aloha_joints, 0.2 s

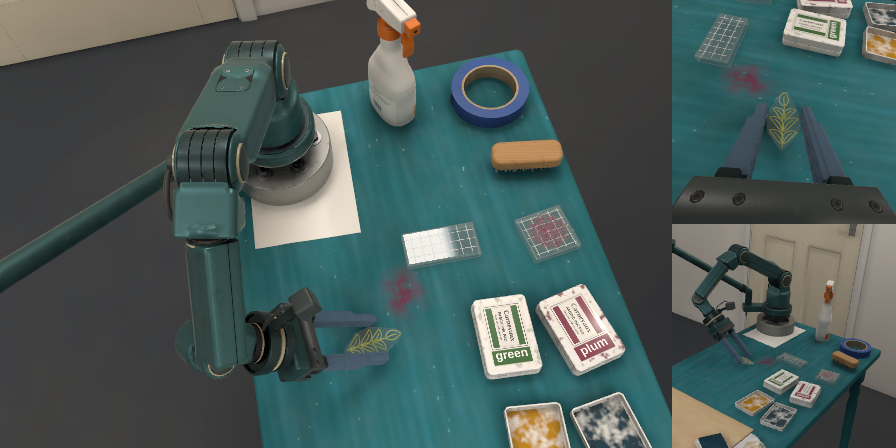R joints 58 55 80 48 73 44, 261 -160 22, 48 59 -65, 77 -63 0, 40. Camera 433 -356 841, -33 33 -89, 82 56 -9
[1.020, 0.961, 1.397, 0.841, 1.279, 0.771, 0.50]

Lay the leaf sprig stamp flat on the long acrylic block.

[1.010, 0.872, 1.459, 0.841, 1.293, 0.797, 0.43]
